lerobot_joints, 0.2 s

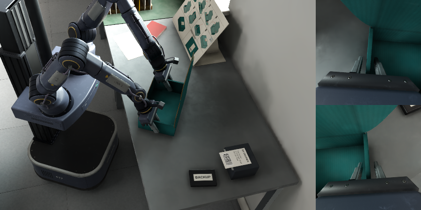R joints -21 38 -13 104 -46 21 47, 556 -138 790, 45 1 -89, 1 -100 0, 34. L joints -27 39 -18 105 -43 20 50, 551 123 790, 46 0 -89, 2 -100 0, 34. Torso joints 389. Base. Camera 747 -1005 2037, -14 62 -78, 96 27 4
{"right_j1.pos": -20.8, "right_j2.pos": 38.0, "right_j3.pos": -13.2, "right_j4.pos": 103.9, "right_j5.pos": -45.7, "right_j6.pos": 20.7, "right_j7.pos": 47.2, "right_grip.pos": 31, "left_j1.pos": -27.1, "left_j2.pos": 39.3, "left_j3.pos": -18.2, "left_j4.pos": 104.6, "left_j5.pos": -43.2, "left_j6.pos": 19.6, "left_j7.pos": 49.9, "left_grip.pos": 31, "t1.pos": 388.8, "forward.pos": 0.0, "left.pos": 0.0, "turn_left.pos": 0.0}

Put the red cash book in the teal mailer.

{"right_j1.pos": -20.6, "right_j2.pos": 38.3, "right_j3.pos": -13.0, "right_j4.pos": 104.1, "right_j5.pos": -46.9, "right_j6.pos": 20.3, "right_j7.pos": 48.4, "right_grip.pos": 31, "left_j1.pos": -27.2, "left_j2.pos": 39.7, "left_j3.pos": -18.6, "left_j4.pos": 104.8, "left_j5.pos": -43.4, "left_j6.pos": 19.0, "left_j7.pos": 50.4, "left_grip.pos": 31, "t1.pos": 397.3, "forward.pos": -0.1, "left.pos": 0.0, "turn_left.pos": 0.0}
